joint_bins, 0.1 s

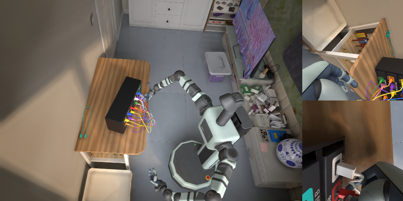R joints 116 69 -8 77 -28 -10 104, 476 -565 45, 97 20 -15, -14 -9 -99, 0, tips 7 33 103, 13 50 105, 6 38 53, -8 36 47. L joints 100 49 40 86 -22 -34 54, 556 135 187, -1 -98 18, -50 16 85, 15, tips 12 -20 105, 13 -59 106, 6 -37 62, -8 -34 55. Torso joints 713. Base. Camera 733 476 1658, -18 -52 -83, -97 25 5

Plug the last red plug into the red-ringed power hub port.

128 128 128 128 128 128 128 0 128 128 128 128 128 128 128 128 128 128 128 128 128 128 128 128 128 128 128 49 128 128 128 128 128 128 128 128 128 128 128 128 128 128 128 128
